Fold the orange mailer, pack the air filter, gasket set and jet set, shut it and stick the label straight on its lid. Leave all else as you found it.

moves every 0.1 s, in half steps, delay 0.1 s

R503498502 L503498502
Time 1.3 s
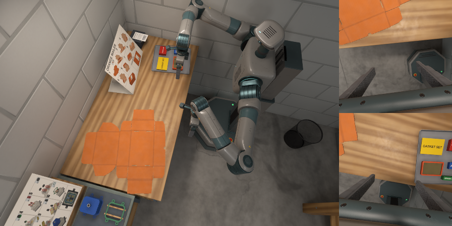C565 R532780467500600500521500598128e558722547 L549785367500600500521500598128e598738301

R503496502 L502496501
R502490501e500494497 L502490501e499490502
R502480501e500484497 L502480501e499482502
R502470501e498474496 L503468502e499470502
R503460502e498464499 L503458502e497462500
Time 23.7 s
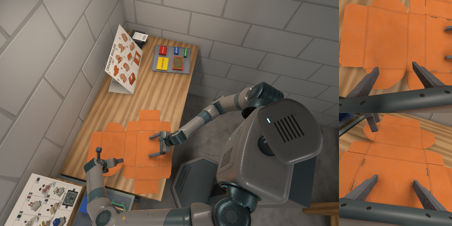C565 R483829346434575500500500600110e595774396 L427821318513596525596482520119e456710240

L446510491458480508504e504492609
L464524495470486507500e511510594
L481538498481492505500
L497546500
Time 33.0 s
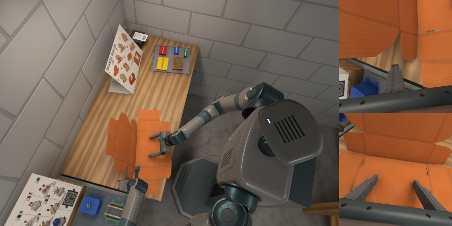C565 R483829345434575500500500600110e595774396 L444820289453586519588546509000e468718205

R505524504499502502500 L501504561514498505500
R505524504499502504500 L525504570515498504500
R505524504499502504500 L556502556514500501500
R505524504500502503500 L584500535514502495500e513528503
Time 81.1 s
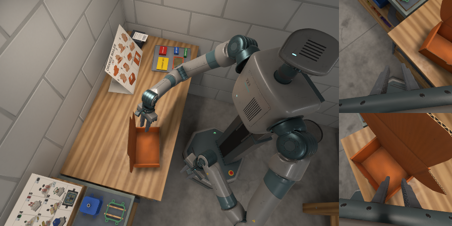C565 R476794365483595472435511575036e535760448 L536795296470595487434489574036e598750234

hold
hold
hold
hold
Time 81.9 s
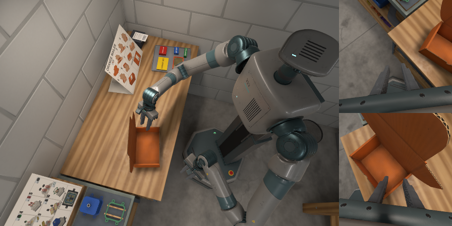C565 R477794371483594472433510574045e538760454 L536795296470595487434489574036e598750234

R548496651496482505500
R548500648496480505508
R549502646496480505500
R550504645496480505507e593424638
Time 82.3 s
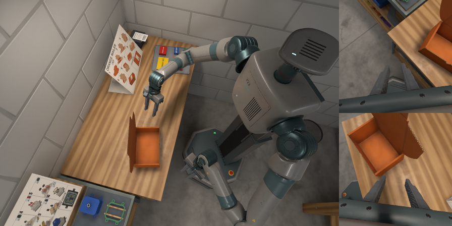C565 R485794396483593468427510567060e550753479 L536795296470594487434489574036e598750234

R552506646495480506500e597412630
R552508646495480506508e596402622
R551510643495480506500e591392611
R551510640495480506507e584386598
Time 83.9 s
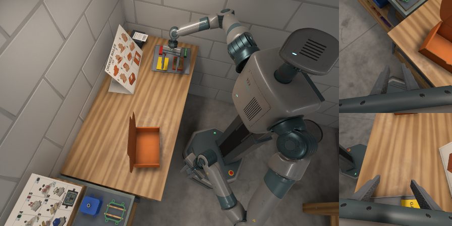C565 R517806489490587451404504526095e604718519 L536795296470594487434489574036e598750234

R560536612499482504500
R556538601499484504500
R553540592499486504500
R551540588498488503500
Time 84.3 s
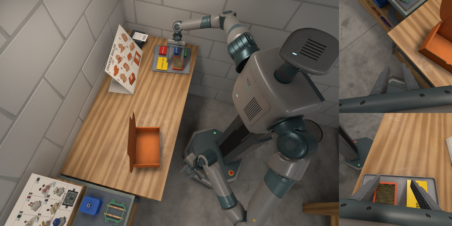C565 R527812509492585449401501517095e606720518 L536795296470594487434489574036e598750234

R540530566499490502500
R525516540
hold
hold
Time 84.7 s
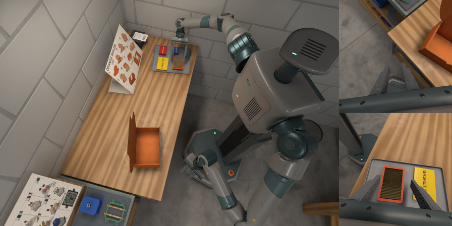C565 R534818521494584447401500511095e603723517 L536795296470594487434489574036e598750234

hold
hold
hold
hold
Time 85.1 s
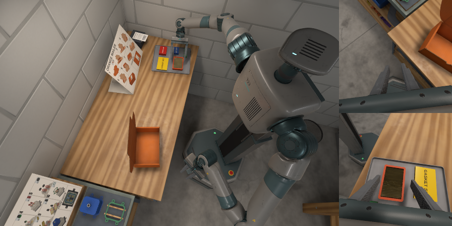C565 R534818521495585447401500510095e603723517 L536795296470594487434489574036e598750234

R501498498
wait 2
R505518494
R510540490e493520490
R510554490
R508554493
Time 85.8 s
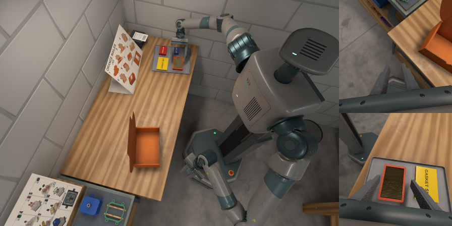C565 R534820521495585447401500510095e602724516 L536795296470594487434489574036e598750234

R504536495
R502518497502500501497
R501504498502500501496
R503500500502500501497
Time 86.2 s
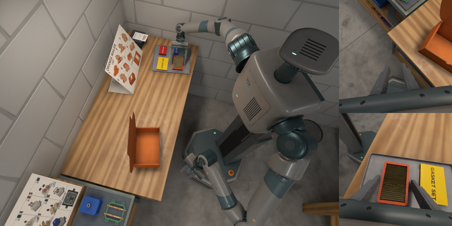C565 R535828520495585447401500510092e600728514 L536795296470594487434489574036e598750234

R503498500500500500500
R503498500500500500497
hold
R501496498500500500497
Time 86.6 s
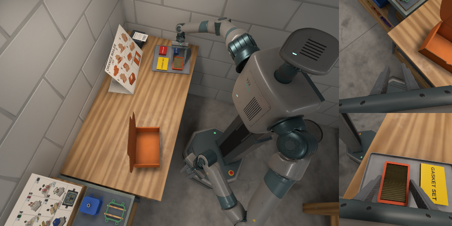C565 R535828520494585447401500510086e600729514 L536795296470594487434489574036e598750234

hold
R501496498500500500497
hold
R503492500
R502470497500500500496
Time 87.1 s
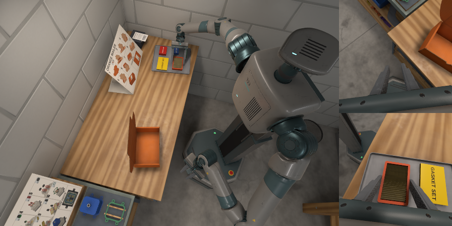C565 R535828520495585447401500510083e600729514 L536795296470594487434489574036e598750234

R499442489500500500508
R488424460
R477422429500502500500
R463428393499506502500e536466512
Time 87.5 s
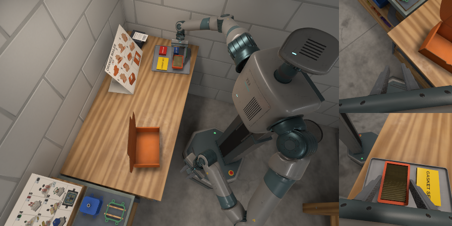C565 R534820517495585448401500510083e603724516 L536795296470594487434489574036e598750234

R454436373499512502500e529476508
R449444360497518500500e522484504
R446450354497524500500
R445454352497528500500
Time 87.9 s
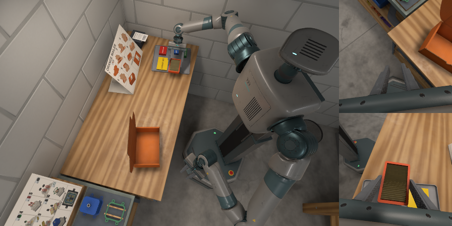C565 R526810497491585449402500517083e609719518 L536795296470594487434489574036e598750234

R444458350499530502500
R444460350499532502500
R442462349499534502500
R442464349498536503500
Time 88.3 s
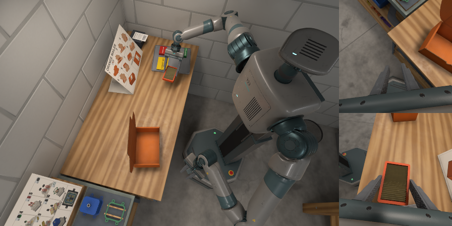C565 R517803473483586451406500534083e609719518 L536795296470594487434489574036e598750234

R444464350498536503500
R444464350497538500500
R446464350497540500500e439578461
R446468350499540502500e436606438
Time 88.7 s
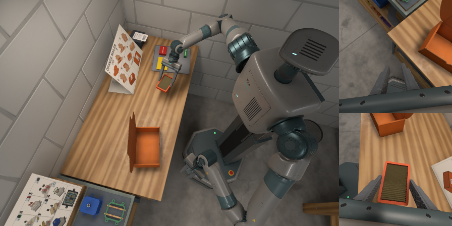C565 R507798449473585456415500552083e602724516 L536795296470594487434489574036e598750234

R449474350499542502500e436630413
R450480348499542502500e430642388
R454486346499542502500e425648364
R457492346499542502500e427646343
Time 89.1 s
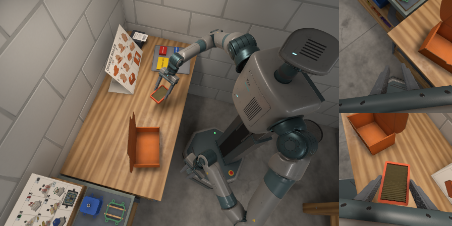C565 R499795424463585463429500571083e592743504 L536795296470594487434489574036e598750234

R460498345499542502500e429636324
R463502345499542502500e434620310
R466506345499540502500e442602301
R467510346499540502500e450582297
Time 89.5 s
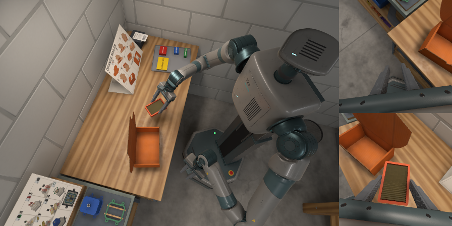C565 R492795399455585473448500586083e581766477 L536795296470594487434489574036e598751234

R470514346500538500500
R470516348500540500500
R470520348500538500500
R470522353499540502500
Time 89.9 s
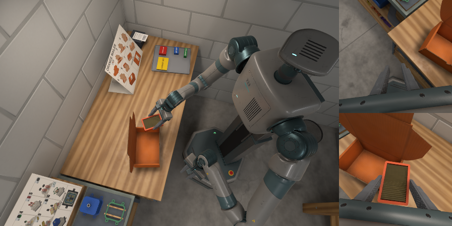C565 R487798374450585484469500595083e573778444 L536795296470594487434489574036e598751234

R469526357499538502500
R470530368499536502500
R471530387500532500500
R480522424500522500500
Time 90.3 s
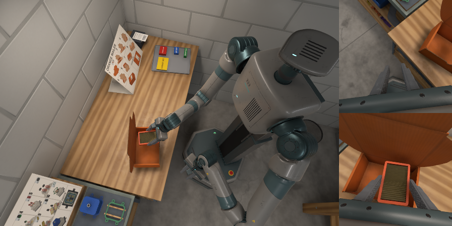C565 R481803351447585495491500600083e570780414 L536795296470594487434489574036e598751234

hold
R497504490499504502500
hold
hold
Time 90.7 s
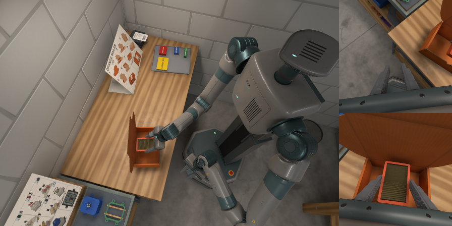C565 R479805343447585499498500600083e569778402 L536795296470594487434489574036e598751234

hold
hold
hold
R501500506
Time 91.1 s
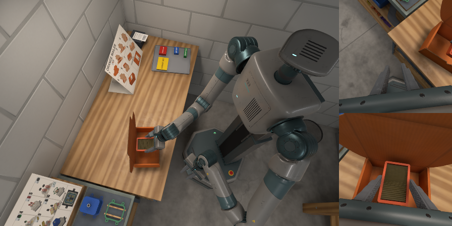C565 R479805343447585499498500600083e569778402 L536795296470595487434489574036e598751234

hold
hold
hold
hold
R500532503
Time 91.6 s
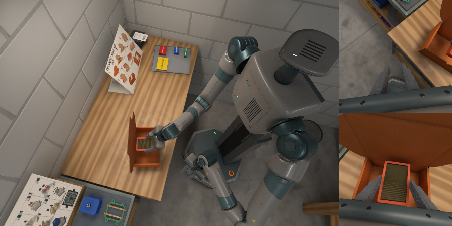C565 R479806343447585499498500600083e569779403 L536795296470594487434489574036e598751234

R500568503e509504515
R500596503e514506518
R500600503e513506515
R502588501e510504510
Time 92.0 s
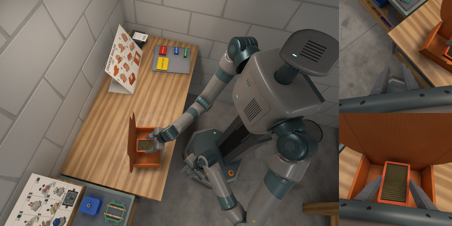C565 R479814344447585500498499600083e570779404 L536795296470594487434489574036e598750234

R502570501
R502542501
R502520501
hold
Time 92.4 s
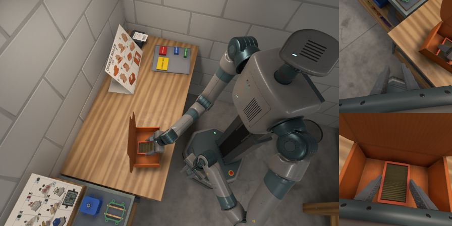C565 R479827343447585499498500600083e572780406 L536795296470594487434489574036e598750234

hold
hold
R502496501500502500512
R502488501
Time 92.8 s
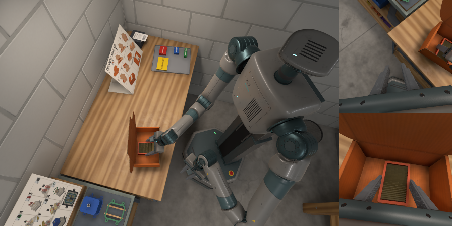C565 R479828343447585499498500600083e572780406 L536795296470594487434489574036e598750234

R502454501
R502414504
R501386508
R503382520e474494498
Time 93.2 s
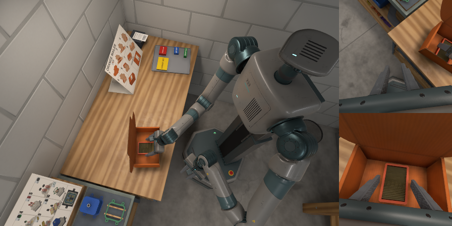C565 R479822343447585500499500600095e572780405 L536795296470595487434489574036e598750234

R500406558
R502436602
R505464640501498498500
R510480657501494498500
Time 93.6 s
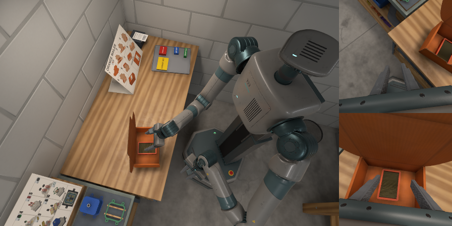C565 R479806350447585499499500600095e570780408 L536795296470595487434489574036e598751234

R515490661504482495500e513500647
R519496659506470492500
R523500660509462492500
R526502659510458490500
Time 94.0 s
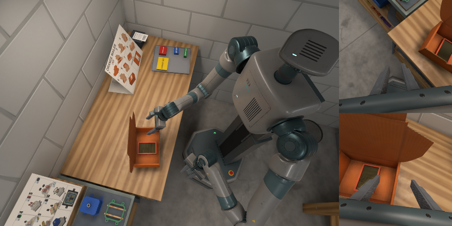C565 R481804376449586496490499600095e572780431 L536795296470594487434489574036e598750234

R527504658510458490500
R529504656510458490500
R531506656509458489500
R531508656509458489500
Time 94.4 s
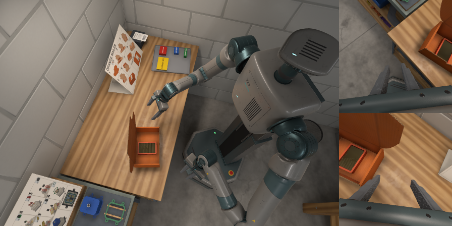C565 R485805402455589490467494594095e576774461 L536795296470594487434489574036e598750234

R530512657509458489500
R529514656510458490500
R527518658510456490500
R526520656510456490500e524384620
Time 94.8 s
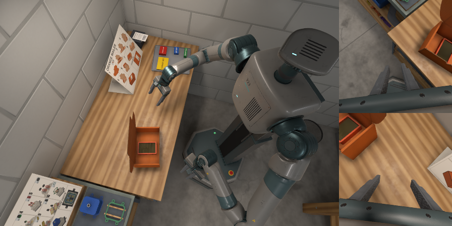C565 R489807428464592484445493583095e581758488 L536795296470594487434489574036e598750234

R526522656509456489500e518384605
R526522656509456489500e511388587
R525520658510456490500
R525518658510456490500
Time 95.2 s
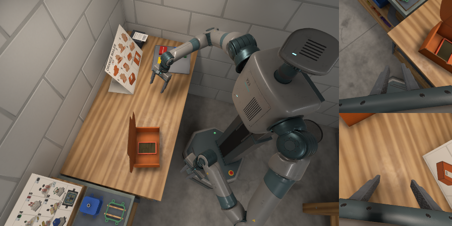C565 R493811453474595481425493566095e585739507 L536795296470594487434489574036e598750234

R525514658510458490500
R523512660510458490500e492422539
R525510661512460491500
R527512658512460491500
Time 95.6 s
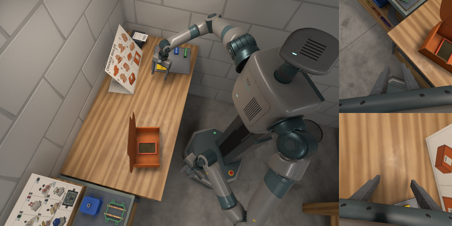C565 R497814480485597481411495545095e585722517 L536795296470594487434489574036e598750234

R527514655512462491500
R526516646509466492500
R526518636508470493500
R525518618508474493500
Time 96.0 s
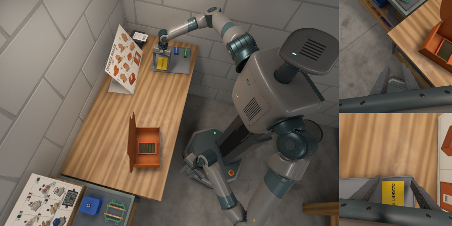C565 R501817505493598484403498525095e583715520 L536795296470594487434489574036e598750234

R517514579505482496500
R511506541504490498500
hold
hold
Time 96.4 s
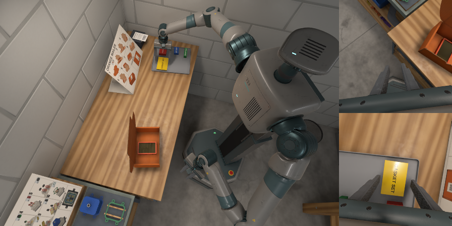C565 R504820521498599485401500513095e580715519 L536795296470594487434489574036e598750234

hold
hold
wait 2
R501496496
hold
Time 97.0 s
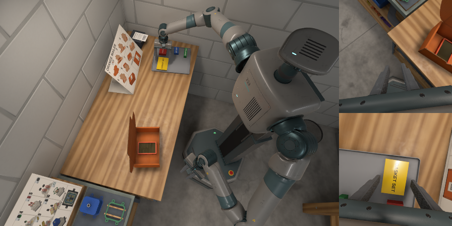C565 R504820521498599486401500513095e581715519 L536795296470594487434489574036e598750234

hold
R504496498
R504496498
hold
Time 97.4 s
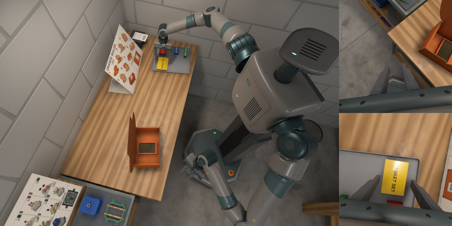C565 R504820521498599486401500513095e580715519 L536795296470594487434489574036e598750234

hold
R504518495
R503540492
R506554492
R504552495
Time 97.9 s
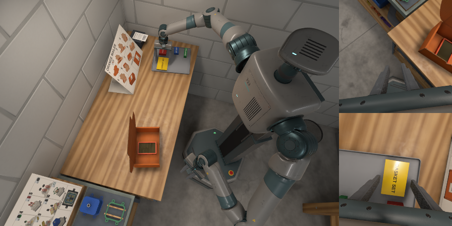C565 R504822520498599486401500513095e580717519 L536795296470594487434489574036e598750234

R502536497
R501518498500500500497
R501504498500500500496
hold
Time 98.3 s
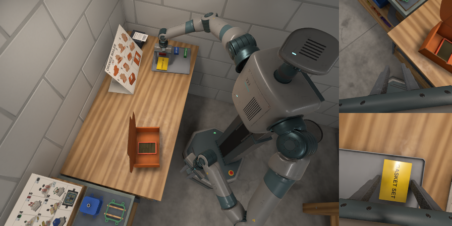C565 R504829520498599486401500513093e579722516 L536795296470594487434489574036e598750234

R503496500502500501497
hold
R503496500500500500497
R503498500500500500500
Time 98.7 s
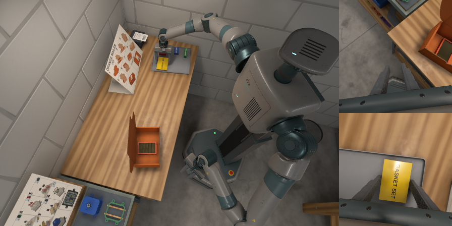C565 R504829520498599486401500513088e579722516 L536795296470594487434489574036e598750234

R501498498500500500497
R502498497
hold
R502494497
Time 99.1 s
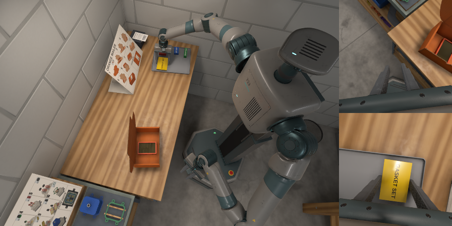C565 R504829520498599486401500513084e579722516 L536795296470594487434489574036e598750234

R502468497
R502438491
R500410470
R502396441500502500500
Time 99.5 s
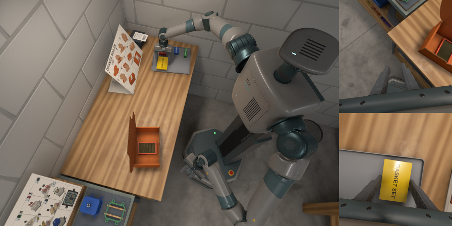C565 R504826520498599486401500513084e580719517 L536795296470594487434489574036e598750234

R501392410500510500500
R501394387500518500500
R502400373498528499500
R501408364498536499500
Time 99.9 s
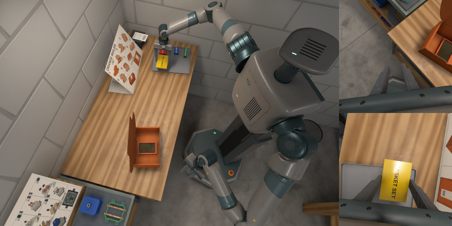C565 R503809508497599487402499517084e583707522 L536795296470594487434489574036e598750234

R496420358498542499500
R493432355498548499500
R488446365497548500500
R487458376497546500500
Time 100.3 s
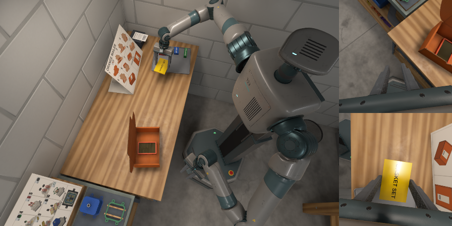C565 R503795482494599488409500542084e580703523 L536795296470594487434489574036e598750234

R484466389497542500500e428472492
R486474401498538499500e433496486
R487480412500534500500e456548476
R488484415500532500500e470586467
